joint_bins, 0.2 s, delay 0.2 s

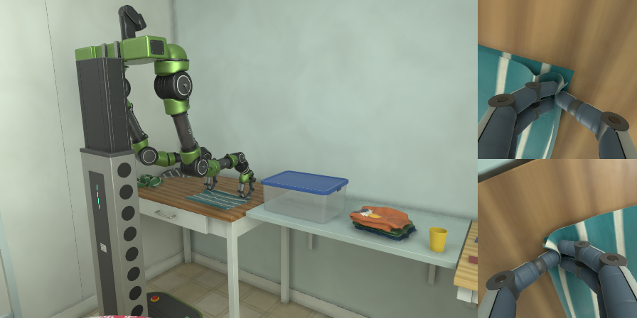R joints -6 11 81 -13 -56 -158, 589 -183 800, -5 1 -100, -98 21 5, 0, tips 0 -7 142, 12 9 144, -12 9 145. L joints -17 14 76 -18 -57 -149, 591 94 799, -5 -1 -100, 99 16 -5, 0, tips 0 6 141, 12 -8 144, -12 -9 144. Torso joints 677. Base. Camera -864 -1376 1400, 75 64 -20, 65 -76 -2

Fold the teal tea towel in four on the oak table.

127 120 146 128 118 127 0 128 128 128 128 128 128 128 128 128 126 120 146 129 118 125 0 128 128 128 128 128 128 128 128 128 128 128 128 128
